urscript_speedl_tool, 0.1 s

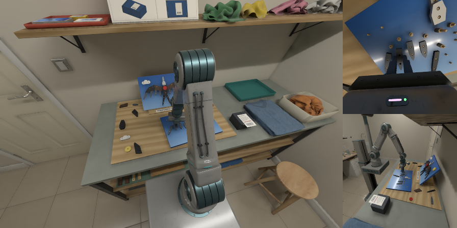R 35 660 499, -1 100 -1, 100 1 -1, 16. Base. Head -14 47. Camera 1542, 0 73 68, 100 0 0

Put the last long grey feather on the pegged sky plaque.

speedl(in_tool([0.000, -0.008, 0.023, 0.00, 0.00, 0.00]), a=5)
rq_move(255)
set_base([0.000, 0.000, 0.00])
set_head([0.00, 0.00])
